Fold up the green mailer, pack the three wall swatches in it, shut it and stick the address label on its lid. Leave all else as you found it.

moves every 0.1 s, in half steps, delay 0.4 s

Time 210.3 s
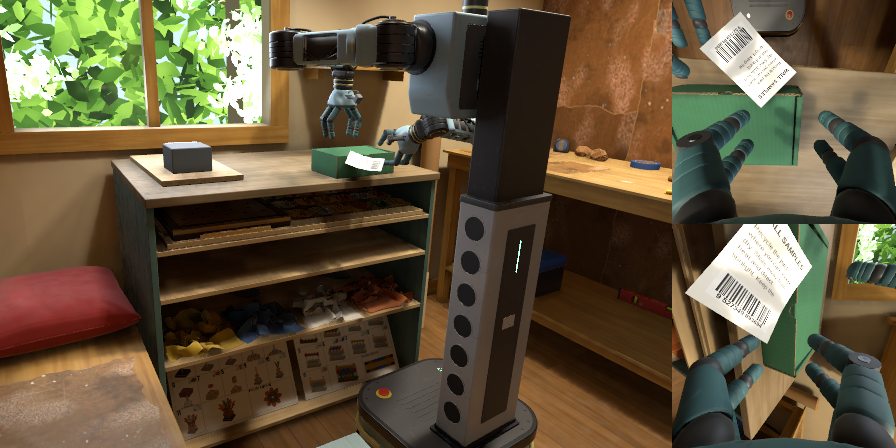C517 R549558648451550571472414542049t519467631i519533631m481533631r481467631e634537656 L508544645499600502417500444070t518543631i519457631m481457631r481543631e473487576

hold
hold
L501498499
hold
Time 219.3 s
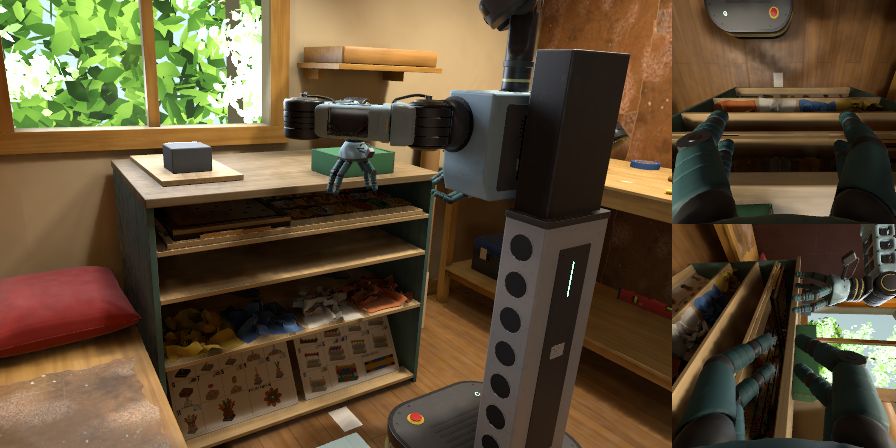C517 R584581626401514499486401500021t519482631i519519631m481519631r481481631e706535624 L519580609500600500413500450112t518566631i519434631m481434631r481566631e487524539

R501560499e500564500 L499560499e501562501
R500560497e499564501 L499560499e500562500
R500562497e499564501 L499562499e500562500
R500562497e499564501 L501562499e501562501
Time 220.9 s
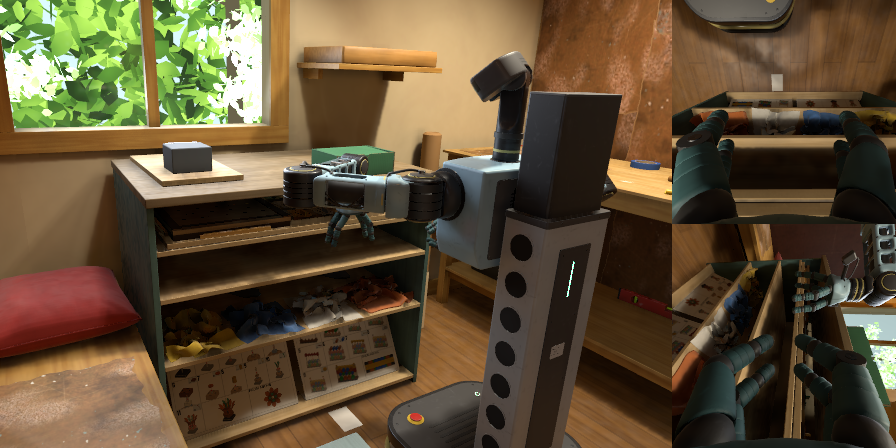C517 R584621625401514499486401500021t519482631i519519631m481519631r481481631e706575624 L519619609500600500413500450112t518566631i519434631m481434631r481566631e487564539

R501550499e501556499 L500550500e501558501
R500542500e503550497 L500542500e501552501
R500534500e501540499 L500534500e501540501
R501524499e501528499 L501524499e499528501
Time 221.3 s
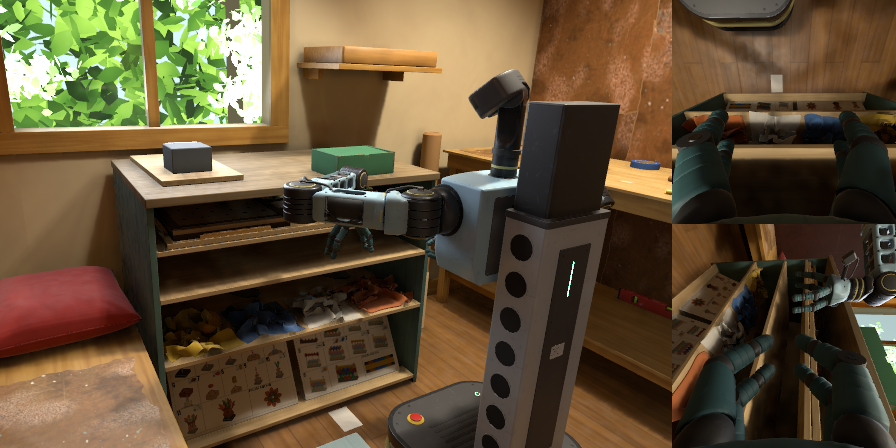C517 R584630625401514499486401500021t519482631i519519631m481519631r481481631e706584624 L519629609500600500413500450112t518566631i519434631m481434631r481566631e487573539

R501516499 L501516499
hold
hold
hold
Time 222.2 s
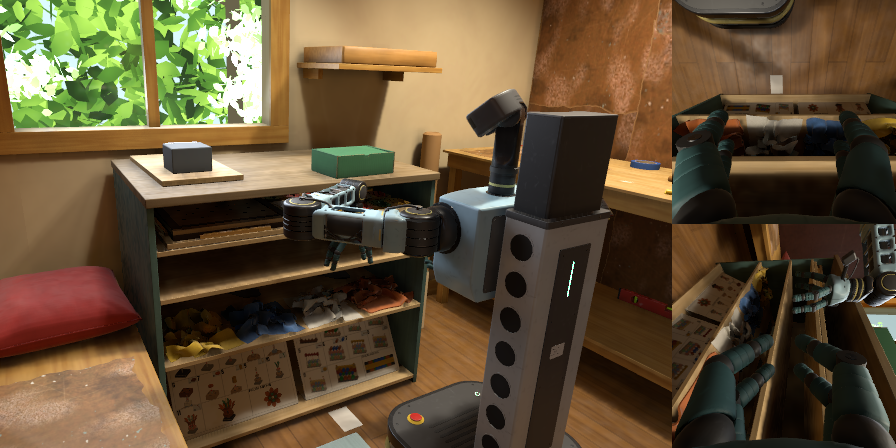C517 R584638625401514499486401500021t519482631i519519631m481519631r481481631e706594624 L519637609500600500413500450112t518566631i519434631m481434631r481566631e487583539

R501536499e500538500 L500536500e501538501
R501546499e500548500 L500546500e501548501
R500556497e499556501 L500554497e500556500
R499564499e497562503 L500564497e500560500
R499570499e494566503 L500570497e500564500
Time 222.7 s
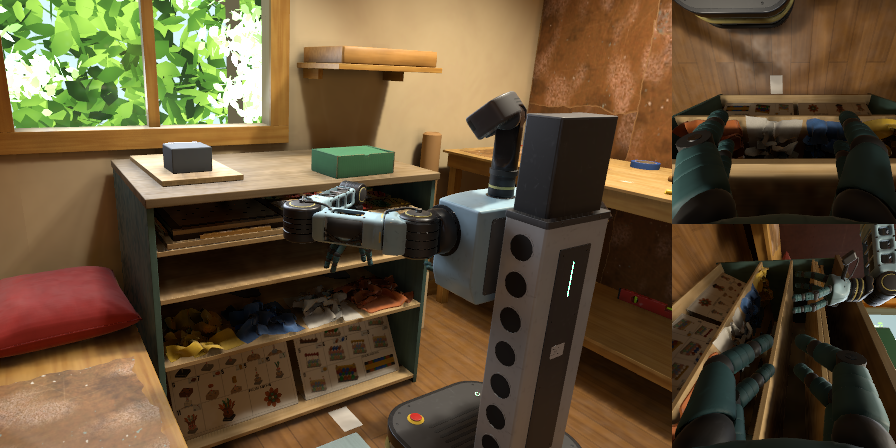C517 R584640625401514499486401500021t519482631i519519631m481519631r481481631e706597624 L519639609500600500413500450112t518566631i519434631m481434631r481566631e487585539

R500562500e497560503 L500564500e501558501
R501560499e499558501 L500560500e501558501
R501556499e500558500 L501558499e501558501
R501558499e500560500 L501558499e500560500
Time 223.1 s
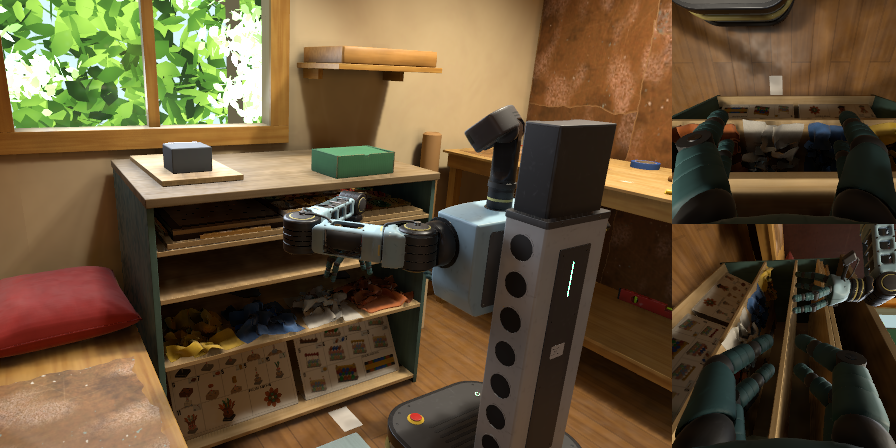C517 R584649625401514499486401500021t519482631i519519631m481519631r481481631e706605624 L519647609500600500413500450112t518566631i519434631m481434631r481566631e487593539

R501558499e500560500 L501558499e500560500
R500560497e500562500 L500558500e500562500
R499560499e499562501 L500560500e500562500
R499558499e499560501 L499558499e500560500
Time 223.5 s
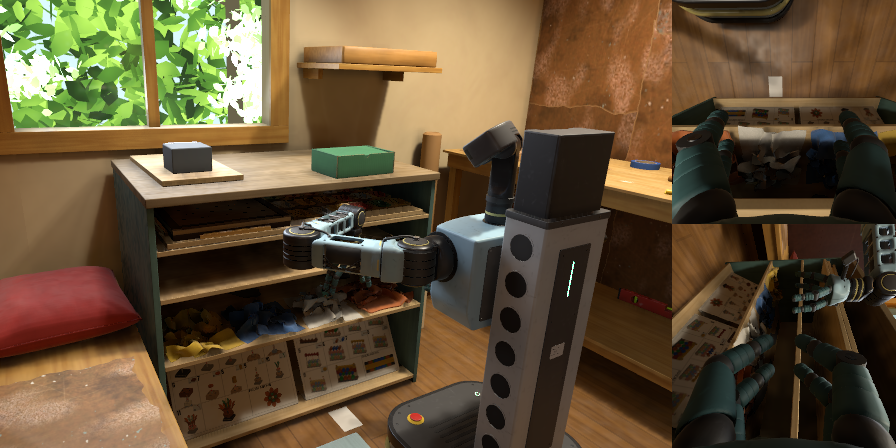C517 R584659625401514499486401500021t519482631i519519631m481519631r481481631e706614624 L519657609500600500413500450112t518566631i519434631m481434631r481566631e487603539

R500558500e499560501 L500558497e500558500
R501560499e500560500 L500560497e500560500
R501558499e500560500 L501558499e501560501
R500558500e500560500 L500558500e501562501
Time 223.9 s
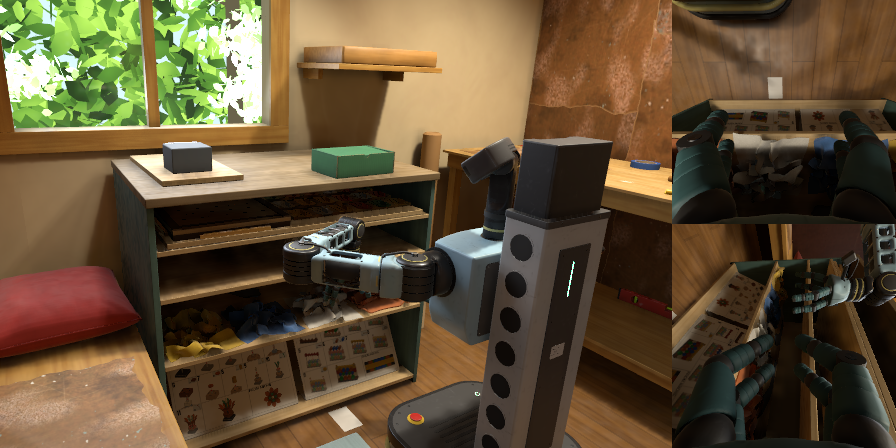C517 R584668625401514499486401500021t519482631i519519631m481519631r481481631e706624624 L519667609500600500413500450112t518566631i519434631m481434631r481566631e487613539

R500556500e500558500 L500556500e501558501
R500558500e499558501 L500558500e500558500
R500558497e499558501 L501558499e500558500
R500556497e500558500 L501556499e500558500
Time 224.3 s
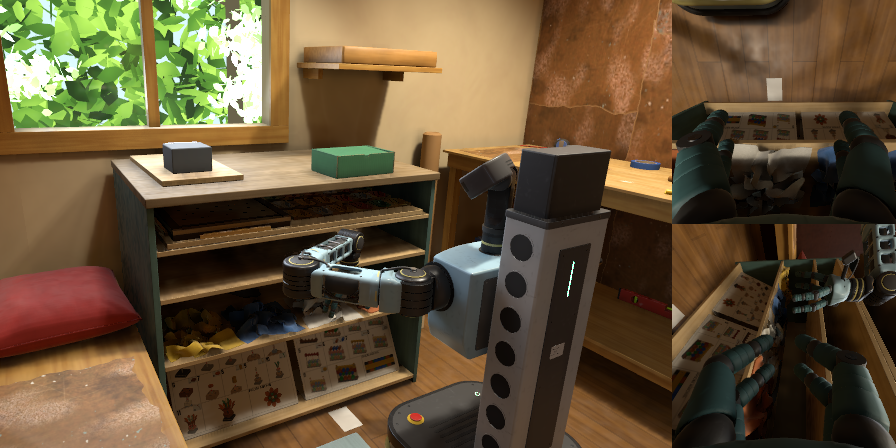C517 R584678625401514499486401500021t519482631i519519631m481519631r481481631e706633624 L519676609500600500413500450112t518566631i519434631m481434631r481566631e487622539

R500554497e500558500 L501554499e500556500
R500556500e500560500 L499558499e500558500
R500560500e499562501 L499560499e500560500
R500560500e500562500 L499560499e500562500
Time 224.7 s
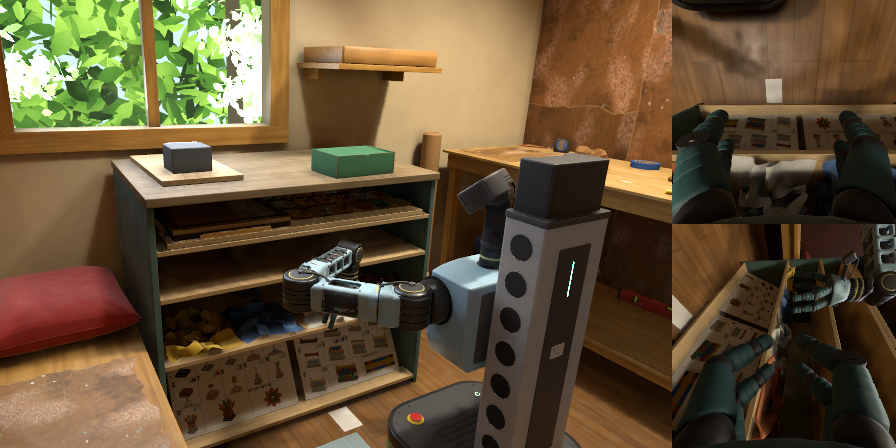C517 R584687625401514499486401500021t519482631i519519631m481519631r481481631e705643624 L519686609500600500413500450112t518566631i519434631m481434631r481566631e487631539

R500558500e500560500 L500558500e500560500
R500558500e500558500 L500558500e501560501
R501554499e499554501 L500554500e501554501
R501554499e500556500 L501554499e500556500
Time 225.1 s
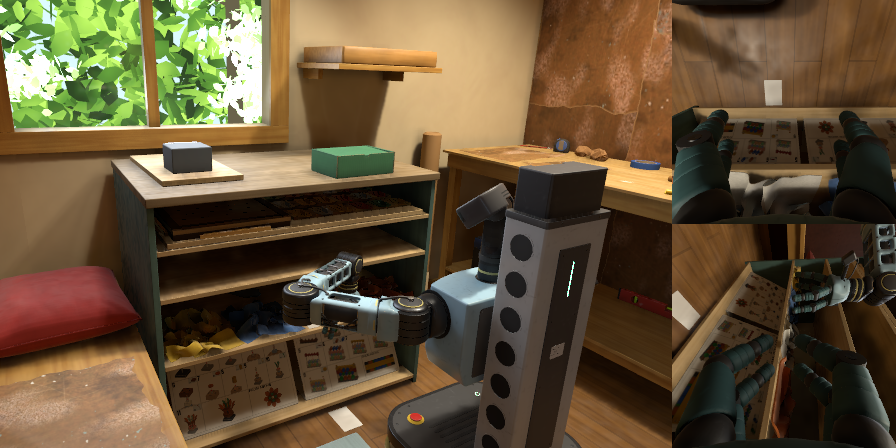C517 R584696625401514499486401500021t519482631i519519631m481519631r481481631e706652624 L519695609500600500413500450112t518566631i519434631m481434631r481566631e487641539

R501552499e501556499 L501552499e500556500
R500546500e501554499 L501546499e500556500
R499538499e501546499 L500538500e500546500
R499528499e501534499 L500528500e500534500
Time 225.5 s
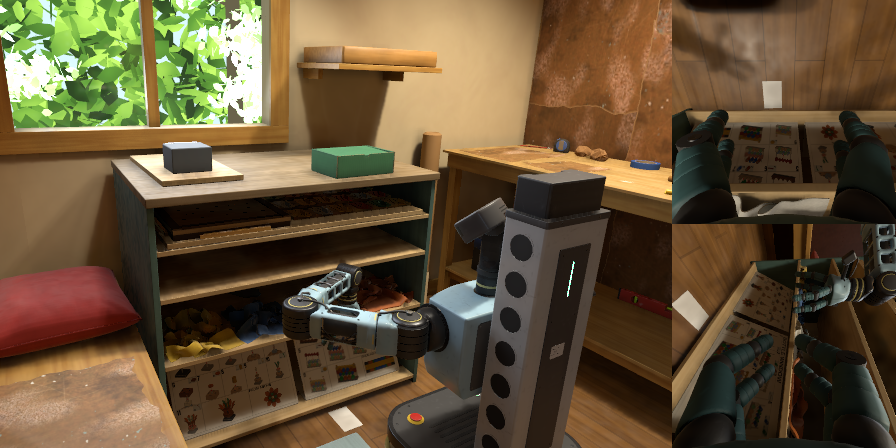C517 R584706625401514499486401500021t519482631i519519631m481519631r481481631e705661624 L519704609500600500413500450112t518566631i519434631m481434631r481566631e487650539

Re500522500 Le500520500
R500508500
hold
hold
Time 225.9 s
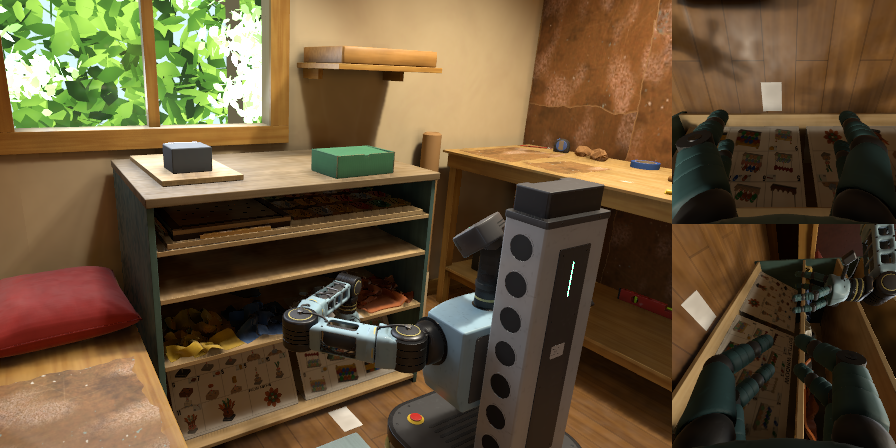C517 R584713625401514499486401500021t519482631i519519631m481519631r481481631e706670624 L519712609500600500413500450112t518566631i519434631m481434631r481566631e487658539

hold
L500504500t500499500i500501500m500501500r500498500
L501514501t500488500i500513500m500512500r500488500
L503526503r500488500
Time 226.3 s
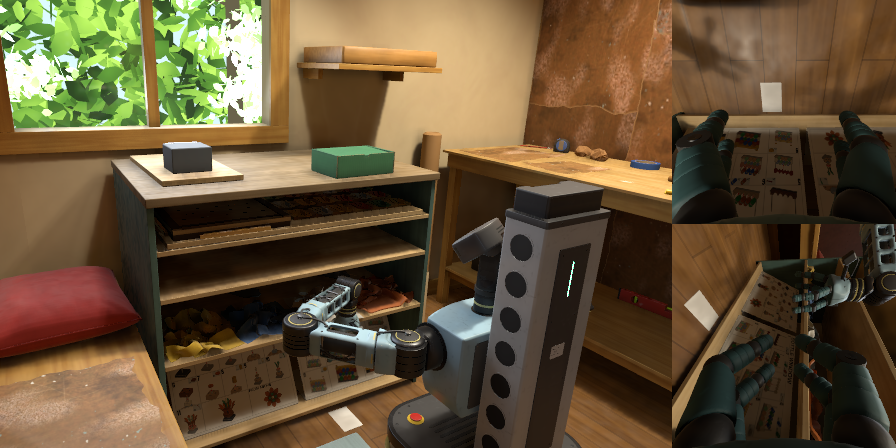C517 R584716625401514499486401500021t519482631i519519631m481519631r481481631e706672624 L519714609500600500413500450112t518566631i519434631m481434631r481566631e487661539

L506546509t500489500i500512500m500511500r500489500
L507560513t500489500i500511500m500511500r500489500
L508572514t500489498i500511498m500511500r500489500
L510576516t500496500i500505500m500510498r500490498
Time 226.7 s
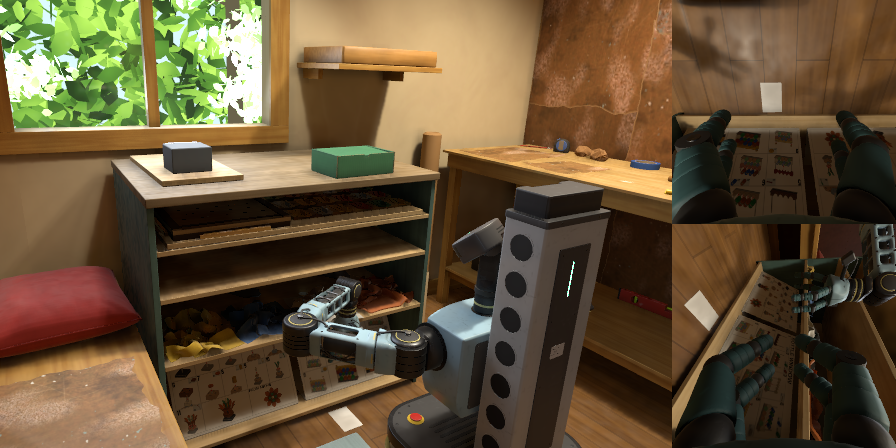C517 R584716625401514499486401500021t519482631i519519631m481519631r481481631e706672624 L519715609500600500413500450103t518559632i519440631m481440632r481560632e487661540

L510580516500498500500t500496498i500505498m500503499r500496499
L510580516t500498500i500503500
L510580516t500493499i500509499m500505501r500495501
L510578516t500499499i500501499m500502499r500499499e514528523
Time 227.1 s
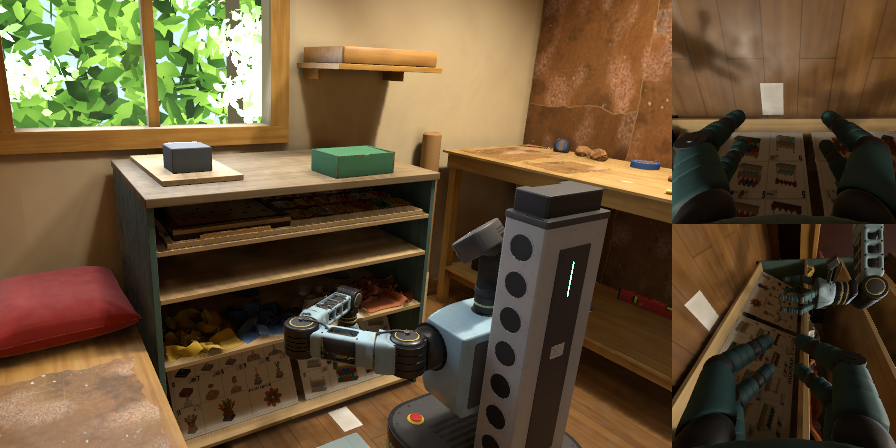C517 R584716625401514499486401500021t519482631i519519631m481519631r481481631e706672624 L521725611500600500413500450075t518545631i519454631m481453632r481547631e488665542

L510578516t500501499e514528520
L508578514e515528521
L508578514
L510578516
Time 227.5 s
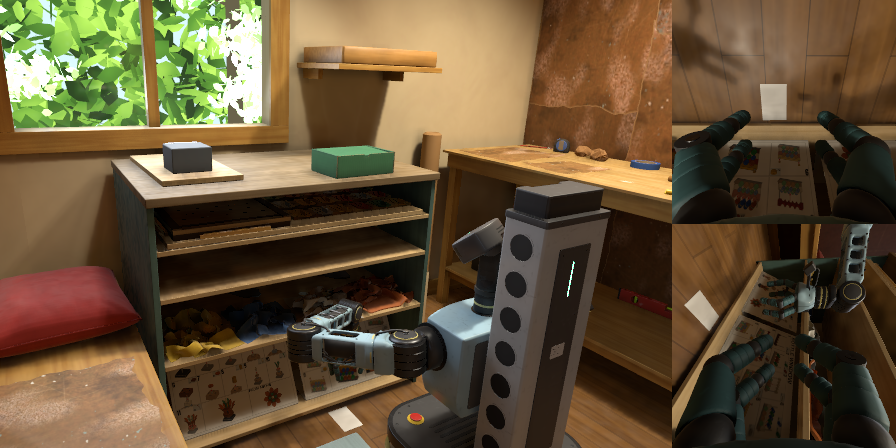C517 R584716625401514499486401500021t519482631i519519631m481519631r481481631e706672624 L522737614500600499414499450066t518541630i519459630m481457631r481543631e490670545

L510578516
L510578516501498499500
L510578516
L510576516
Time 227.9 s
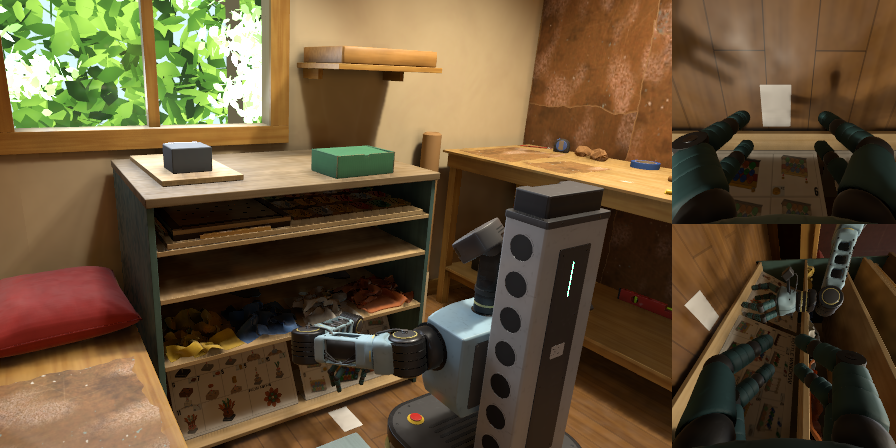C517 R584716625401514499486401500021t519482631i519519631m481519631r481481631e706672624 L523750616500600499414500450070t518543629i519457629m481457630r481543630e492675549

L508566514
L507550510
L503530506
L501514501501500501500
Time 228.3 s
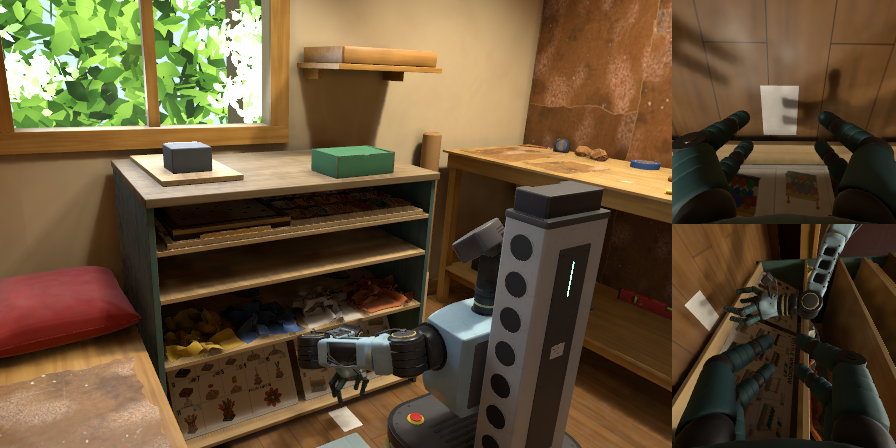C517 R584716625401514499486401500021t519482631i519519631m481519631r481481631e706672624 L525763619501600499414500449070t518543629i519457629m481457630r481543630e496681553

hold
hold
L500500500
hold
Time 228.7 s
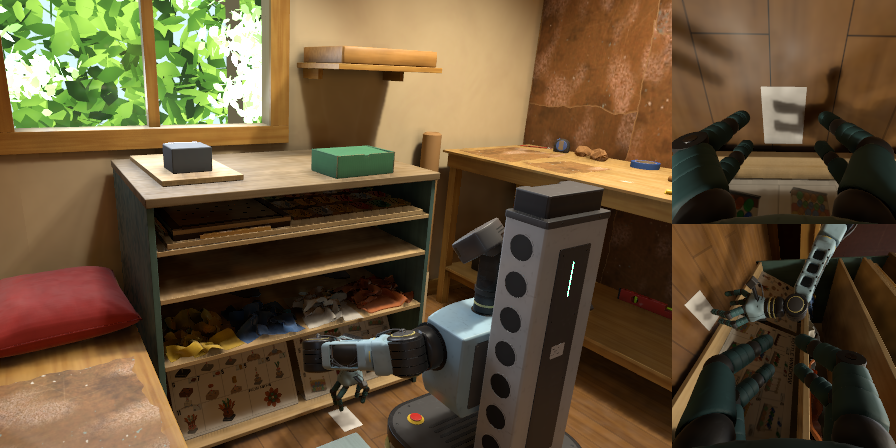C517 R584716625401514499486401500021t519482631i519519631m481519631r481481631e706672624 L526771620501600499414500449070t518543629i519457629m481457630r481543630e500686555

L500508500t500498500i500503500m500502500r500497500
L500520500t500494500i500509500m500508500r500491500
L501540501t500498500i500503500m500502500r500497500
L501562501t500495499i500507499m500508499r500493499e524524513
L501572501t500493499i500511498m500512498r500488498
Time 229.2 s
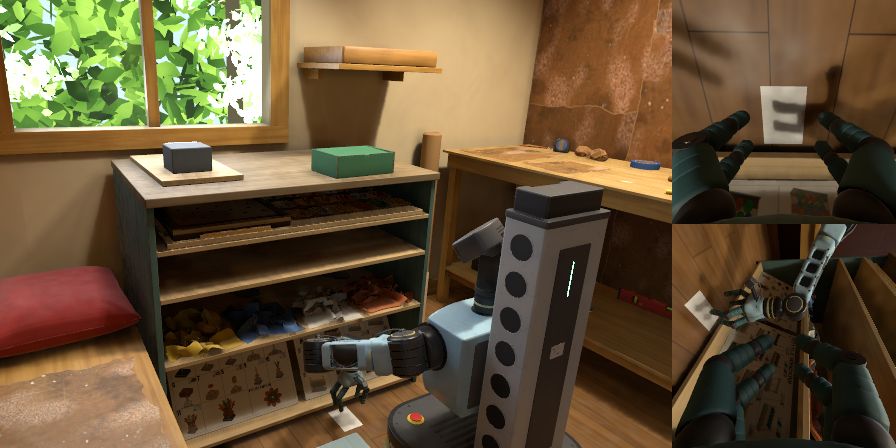C517 R584716625401514499486401500021t519482631i519519631m481519631r481481631e706672624 L526771621500600500414500449070t518543629i519457629m481457630r481543630e500686555

L500570500t500491499i500513498m500514498r500486498
L501558499t500494499i500510498m500510498r500490498
L501544499t500507500i500491500m500490500r500510500
L500534500t500505499i500493500m500493500r500508500
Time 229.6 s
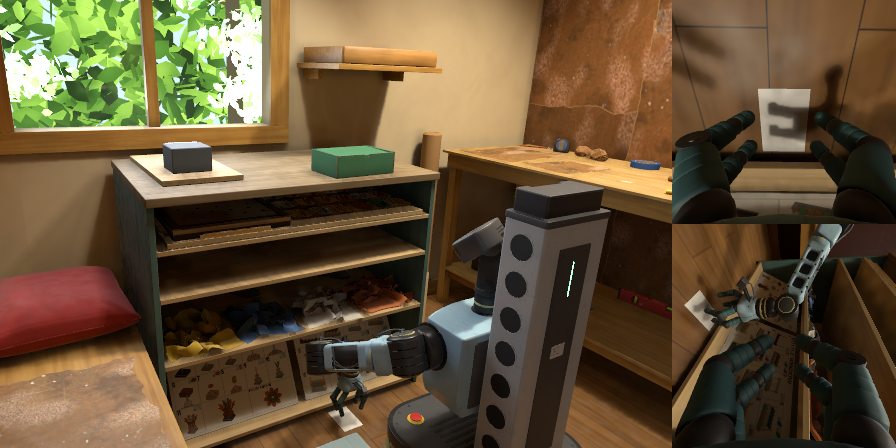C517 R584716625401514499486401500021t519482631i519519631m481519631r481481631e706672624 L526778621500600500414500449058t518538629i519464629m481463629r481537629e502688556

L500524500t500501499i500499499m500499499r500501499
L500516500i500504499m500504499r500496499
Lt500505499i500492499m500492498r500508498
Lt500506499i500490499m500489498r500511498
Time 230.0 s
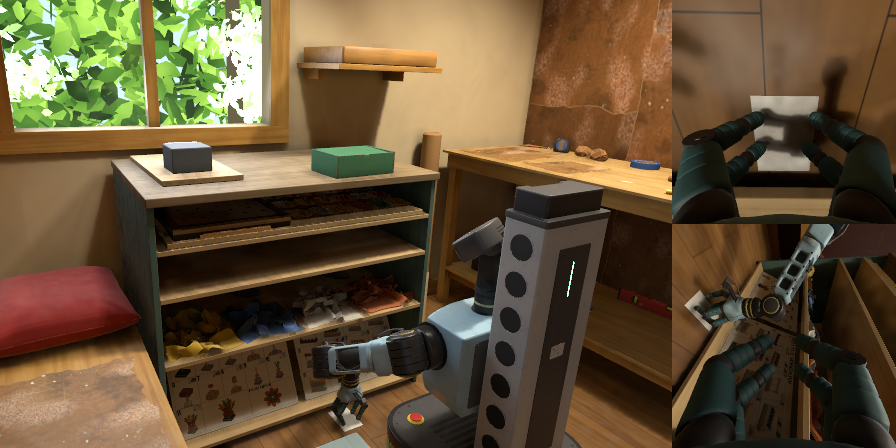C517 R584716625401514499486401500021t519482631i519519631m481519631r481481631e706672624 L526787621500600500414500449050t518535628i519470627m481469628r481531628e506693558

Lt500507499m500487498r500513498
Lt500506499i500495499m500494499r500511498
Lm500499500r500508499
Lt500504500r500505499
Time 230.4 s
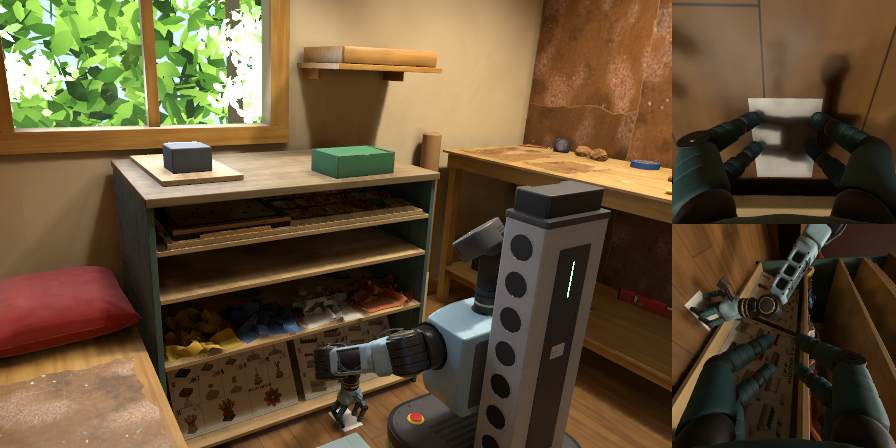C517 R584716625401514499486401500021t519482631i519519631m481519631r481481631e706672624 L526789621500600500414500449053t519536627i519466627m481466627r481533626e507694559

Lt500503500r500501500
Lm500502500r500499501
Lr500497501
Lr500496501
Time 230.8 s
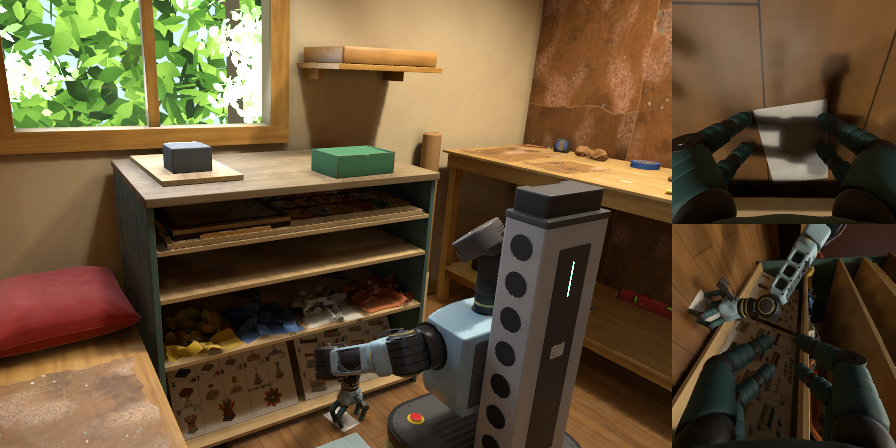C517 R584716625401514499486401500021t519482631i519519631m481519631r481481631e706672624 L526790621500600500414500449066t518541625i519460625m481458625r481544625e508695559

Lt500500501
Lt500499500m500502500r500496500
hold
L500496500t500499500m500501500r500496500
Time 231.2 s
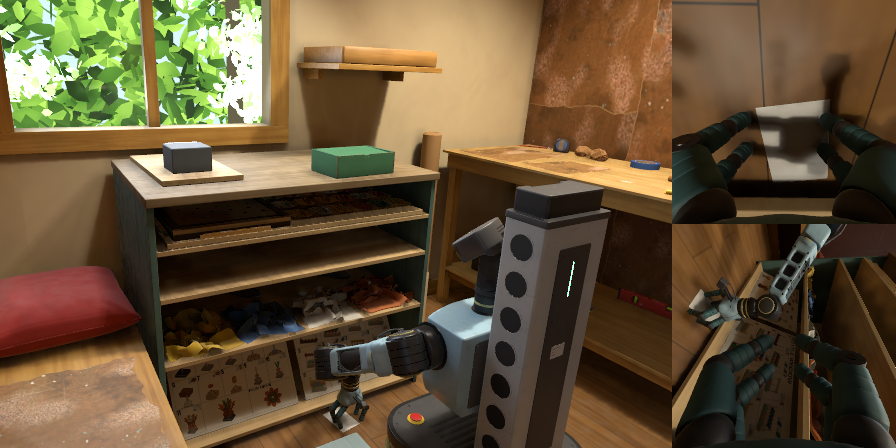C517 R584716625401514499486401500021t519482631i519519631m481519631r481481631e706672624 L526790621500600500414500449068t519543625i519459625m481458625r481544625e508695559

L500490500t500499501i500499501m500500501r500497501
L499482499500498500500t500500502r500497502
L494478500500494500500t500500502
L489480500500484500500
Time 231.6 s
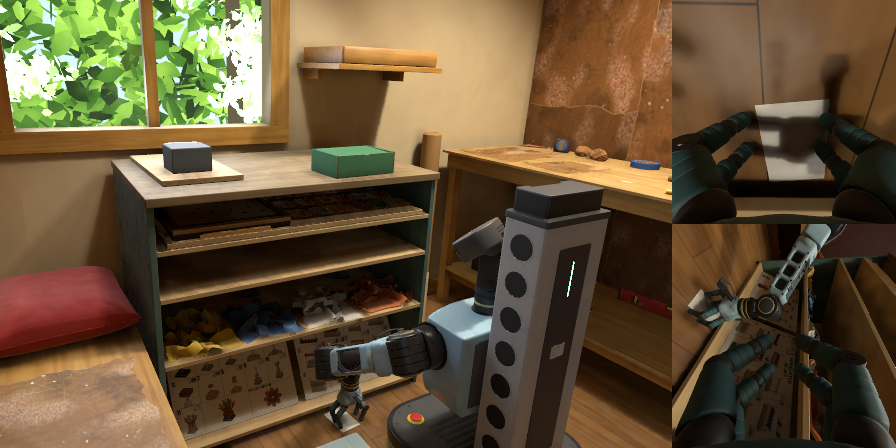C517 R584716625401514499486401500021t519482631i519519631m481519631r481481631e706672624 L526790621500600500414500449067t519542625i519459625m481459625r481542625e508694559

L483486500500476500500r500500501
L482490498500474500500t500499500r500501501
L484494498500478500500
L490496499500486500500r500502500
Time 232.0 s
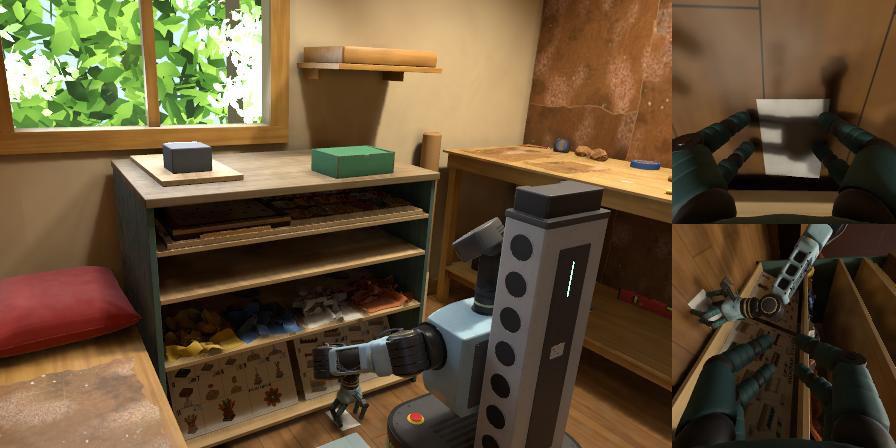C517 R584716625401514499486401500021t519482631i519519631m481519631r481481631e706672624 L526787621500600500415500447068t519542627i519458626m481459626r481539627e507694558

L494498500t500500499
hold
Lr500501499
hold
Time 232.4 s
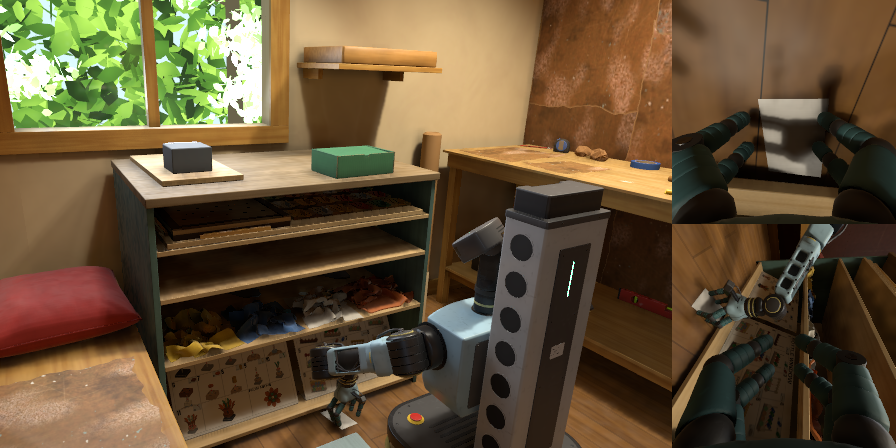C517 R584716625401514499486401500021t519482631i519519631m481519631r481481631e706672624 L523786621500600500422500437067t519541627i519458626m481459626r481540628e505693557

hold
hold
Lr500500499
hold
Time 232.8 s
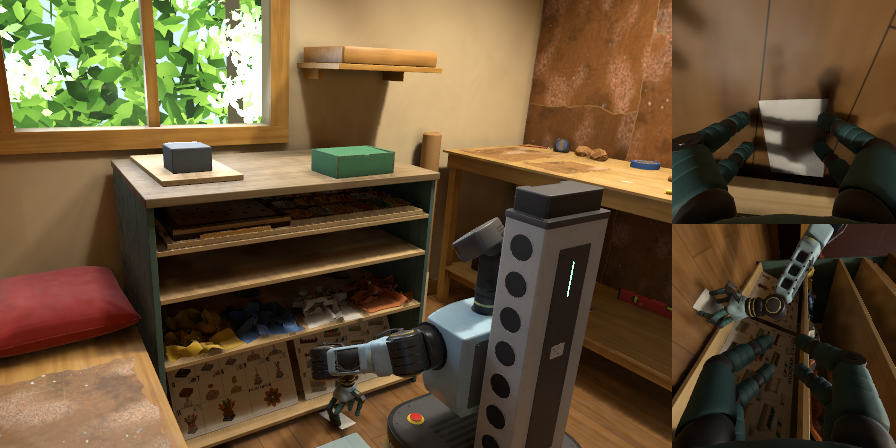C517 R584716625401514499486401500021t519482631i519519631m481519631r481481631e706672624 L523786621500600500424500435067t519542626i519458626m481459626r481542627e505693557

L499500501
hold
hold
hold
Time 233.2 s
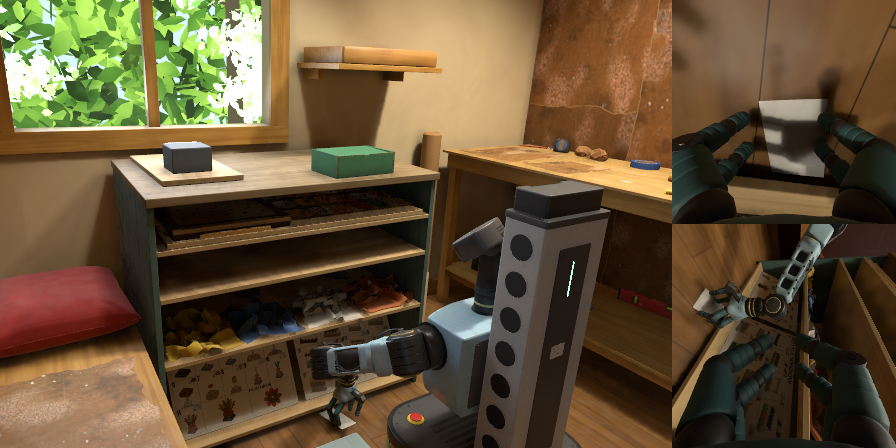C517 R584716625401514499486401500021t519482631i519519631m481519631r481481631e706672624 L523786621500600500424500435067t519542626i519458626m481459626r481542626e505693557

L500502500t500499498i500502499m500501499r500499499
L501508499t500496500i500506500m500505500r500494500
L501514499t500493500i500511499m500510499r500489499
L500520500t500493499i500511498m500511498r500489498
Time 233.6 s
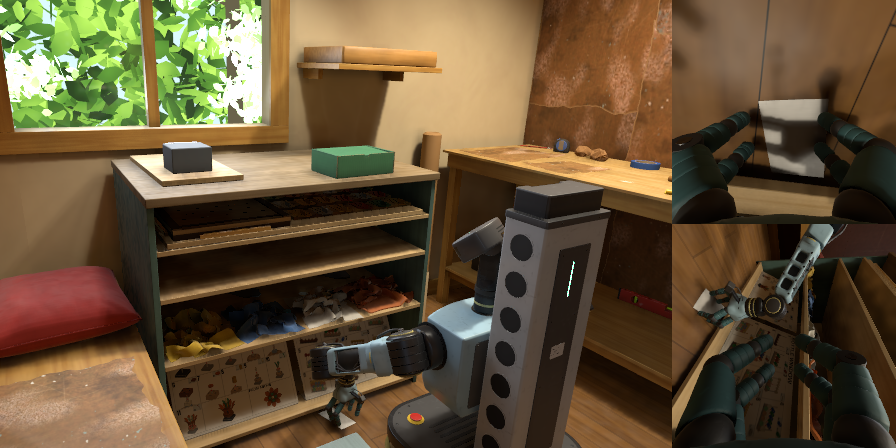C517 R584716625401514499486401500021t519482631i519519631m481519631r481481631e706672624 L522786621500600500424500435067t519542626i519458626m481459626r481542626e505693557

L500522500i500507498m500507498
L500520500i500505499m500505499r500495499
L500516500t500498499i500503499m500504499r500497499
L500510500i500503499m500503499r500497499
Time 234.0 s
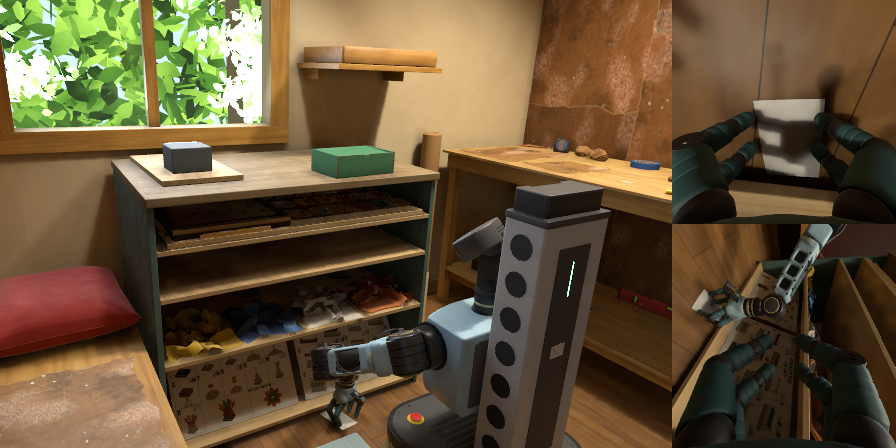C517 R584716625401514499486401500021t519482631i519519631m481519631r481481631e706672624 L523788621500600499424500435056t519537626i519465626m481465626r481535625e506693557

L499512499t500498499
L499514499t500498499i500502499m500502499r500499499
Li500501499m500502499r500499499
L499514499t500497499i500501499m500502499r500499499
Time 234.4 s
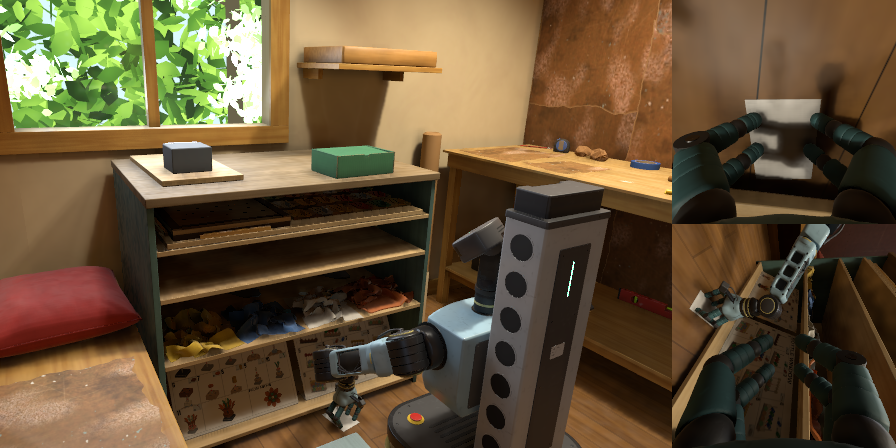C517 R584716625401514499486401500021t519482631i519519631m481519631r481481631e706672624 L523790621500600500424500435047t519534624i519471624m481470624r481529624e507695558

L499516499i500501498m500502498r500499498
hold
Lt500497499
L500514497
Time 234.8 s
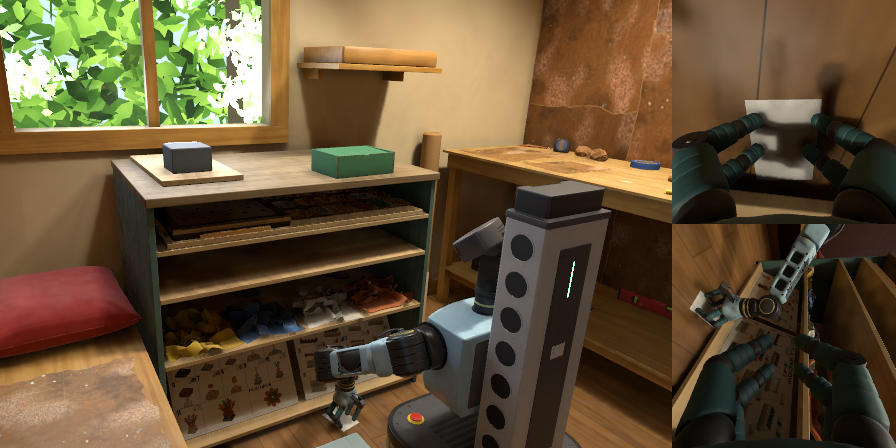C517 R584716625401514499486401500021t519482631i519519631m481519631r481481631e706672624 L523790621500600500424500436046t519534623i519472623m481470623r481527623e508695558

Lt500497499i500501499m500503499r500500499
hold
L500512497501498499500
Lt500497498i500501498m500503498r500500498
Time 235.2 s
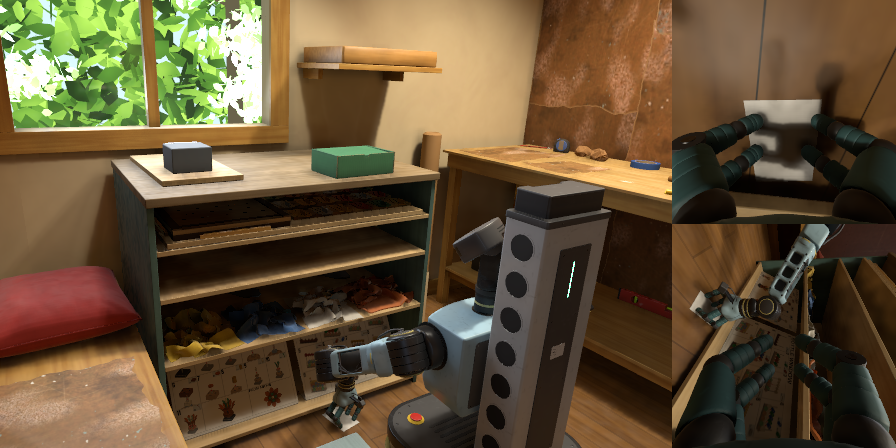C517 R584716625401514499486401500021t519482631i519519631m481519631r481481631e706672624 L522791621500600499424499436046t519534621i519472621m481470621r481526621e508696558

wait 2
Lt500495498i500501498m500505498r500499498
hold
Lt500495498i500501498m500506498r500499498
Lt500495498i500502498m500506497r500498498
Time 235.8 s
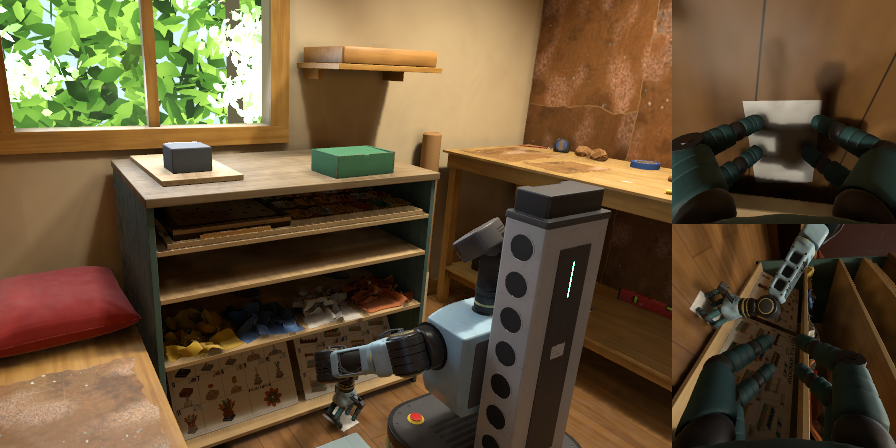C517 R584716625401514499486401500021t519482631i519519631m481519631r481481631e706672624 L522791621500600500424500435044t519534619i519473619m481470619r481526619e508696558

hold
L501502499t500494498i500502498m500507497r500498498
L501496499t500494498i500502498m500507497r500499498
L503492497t500494498m500507497r500499498
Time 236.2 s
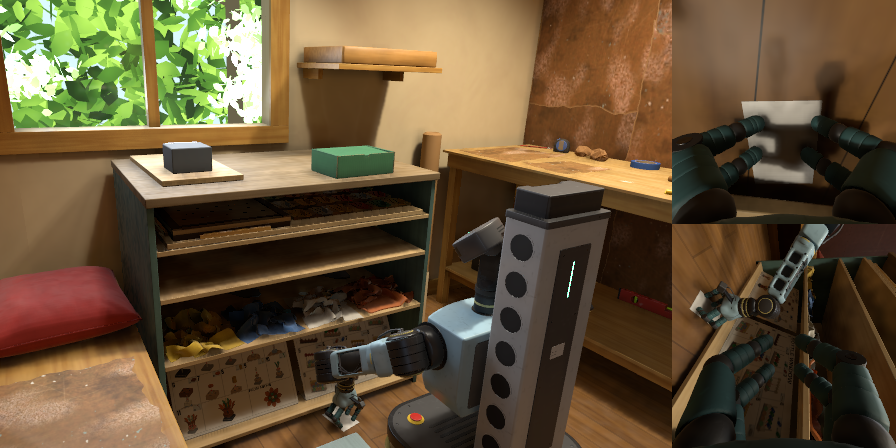C517 R584716625401514499486401500021t519482631i519519631m481519631r481481631e706672624 L522792621500600500424500435042t519533618i519474617m481470618r481525617e508696558

L503486494t500495497i500501498m500507496r500499498
L506484492
L507484487t500504499i500492500m500495500r500508500e485486493
L509486483t500506500i500492501r500508501
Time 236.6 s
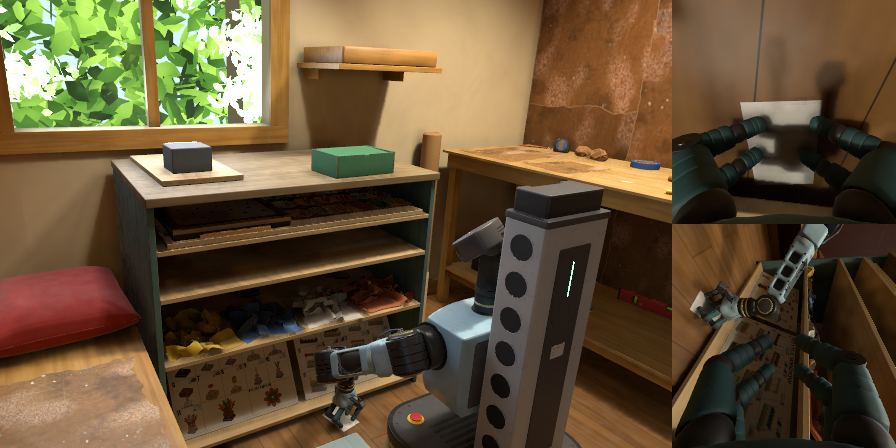C517 R584716625401514499486401500021t519482631i519519631m481519631r481481631e706672624 L522792621500600500424500435038t519531616i519477615m481470616r481523615e508696558

L510484482
L509482483500500500500t500503501
L509478486
L507476487t500503500m500499500
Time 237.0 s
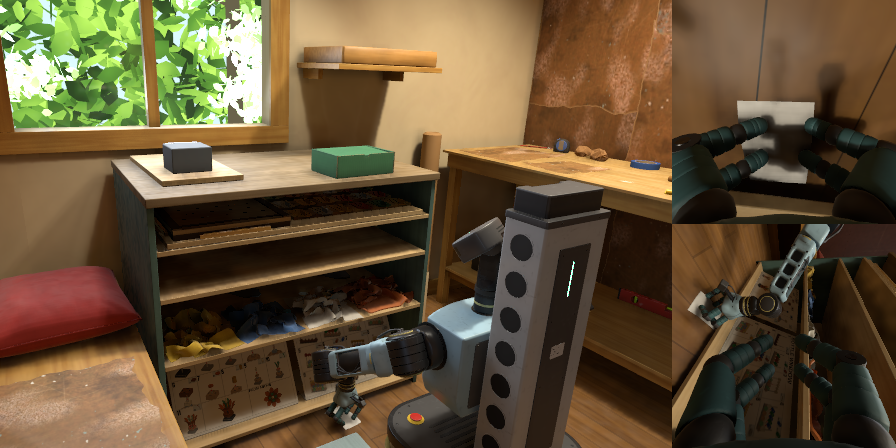C517 R584716625401514499486401500021t519482631i519519631m481519631r481481631e706672624 L523790620500600500424500435034t519527614i519476613m481476613r481523613e506695557

L507474487
L507474487t500502500
L507476487
L506480492
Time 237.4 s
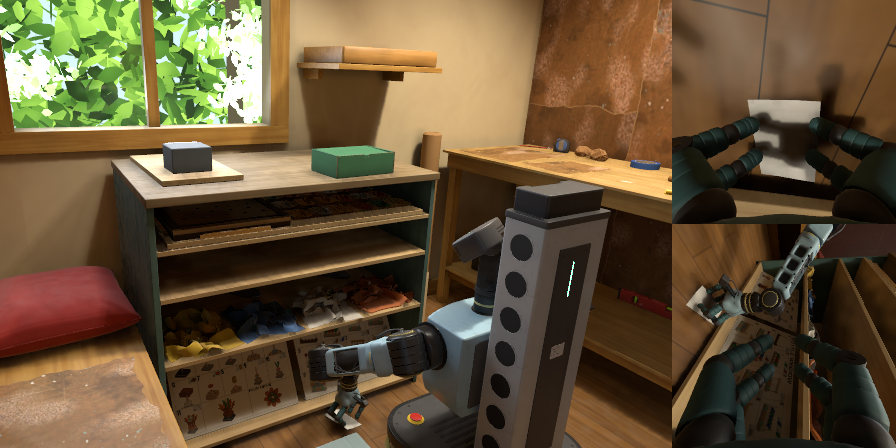C517 R584716625401514499486401500021t519482631i519519631m481519631r481481631e706672624 L525787617500600500424500435045t519531614i519470614m481471614r481530614e503693555

L504486493
hold
L501496499
hold
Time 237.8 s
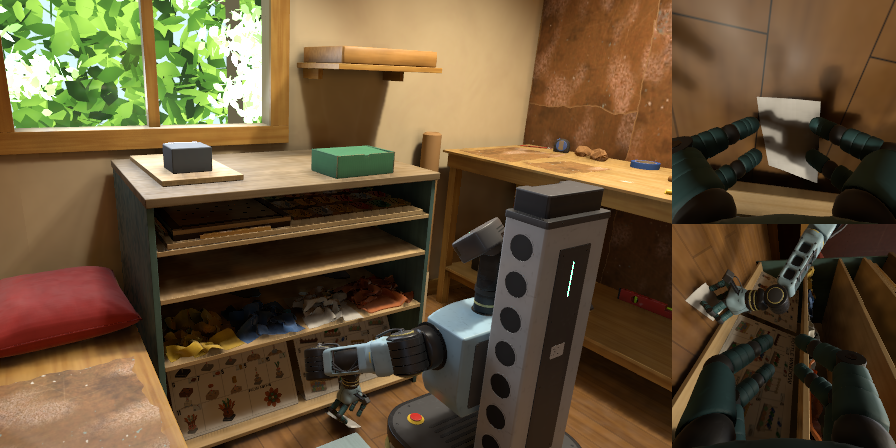C517 R584716625401514499486401500021t519482631i519519631m481519631r481481631e706672624 L526783615500600500424500435045t519531614i519470614m481470614r481530614e501691553

hold
L501496499
L500490497t500501499
L501482496
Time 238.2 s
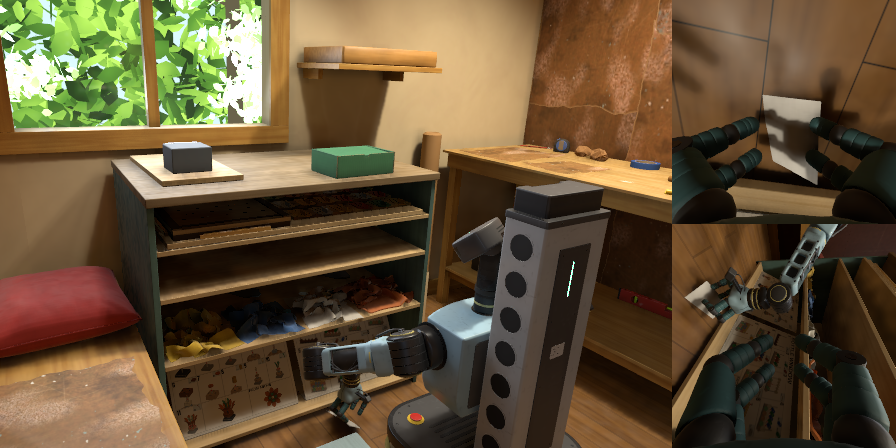C517 R584716625401514499486401500021t519482631i519519631m481519631r481481631e706672624 L526781614500600500424500435045t519531615i519470614m481470614r481530614e500690552

L501474496
L503468494
L503464494
L503462494
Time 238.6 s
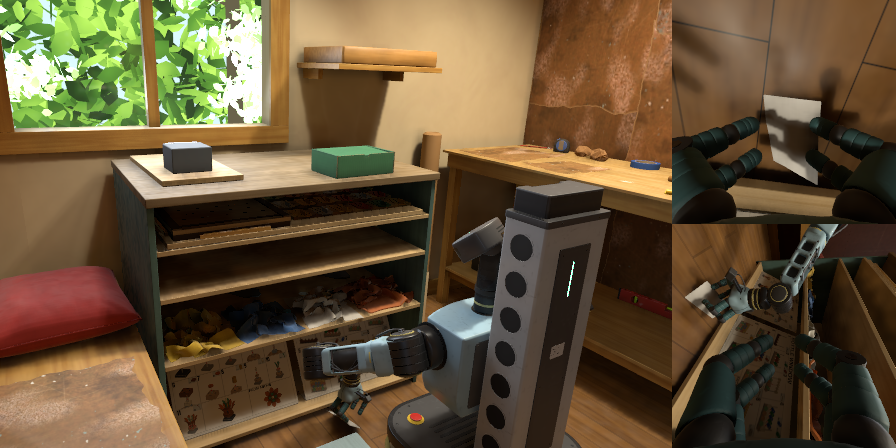C517 R584716625401514499486401500021t519482631i519519631m481519631r481481631e706672624 L526781614500600500424500435045t519531614i519470614m481470614r481530614e500690552

L504462493
L503462494t500503500
L503462494
L503462494
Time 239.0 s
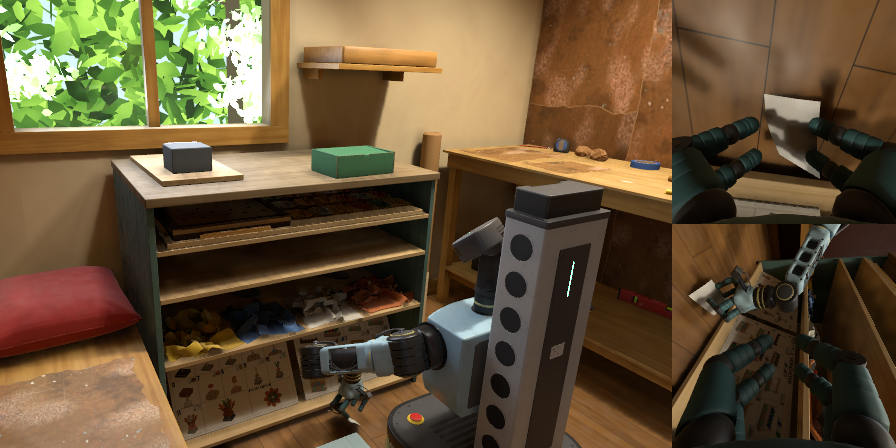C517 R584716625401514499486401500021t519482631i519519631m481519631r481481631e706672624 L527776613500600500424500435044t519530614i519470614m481470614r481530614e498688551

L503466494e490482496
L503474494e492482497
L503480497
Lt500503501
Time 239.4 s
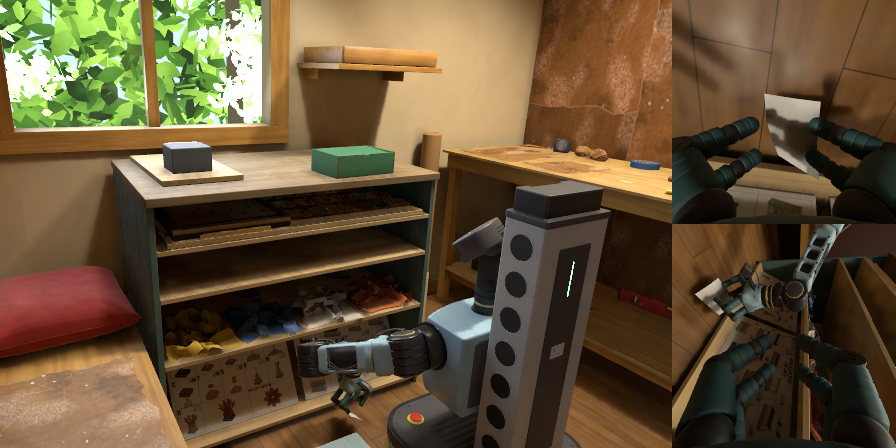C517 R584716625401514499486401500021t519482631i519519631m481519631r481481631e706672624 L527770613500600500424500435044t519530614i519470614m481470614r481530614e496685549

hold
hold
Lt500502500
hold
